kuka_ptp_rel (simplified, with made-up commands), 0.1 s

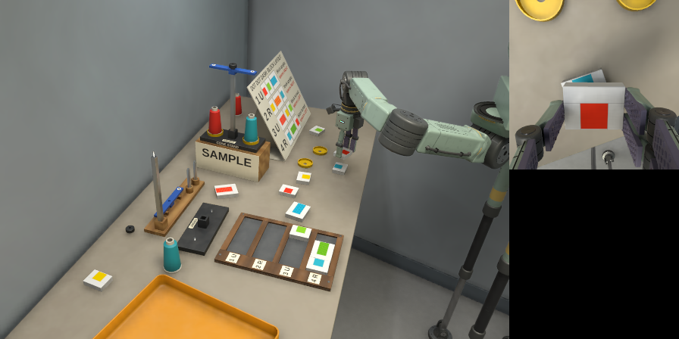R joints -47 108 84 119 72 86 -46, 629 -110 83, 0 -1 -100, -45 -90 1, 54. Torso joints 590. Base. Camera 595 1288 859, 20 -82 -54, -97 -26 3

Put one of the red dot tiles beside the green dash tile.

PTP_REL {A1 -3.74, A2 0.52, A3 -0.27, A4 0.70, A5 -0.39, A6 -0.30, A7 -3.52}
GRIP(44.9)
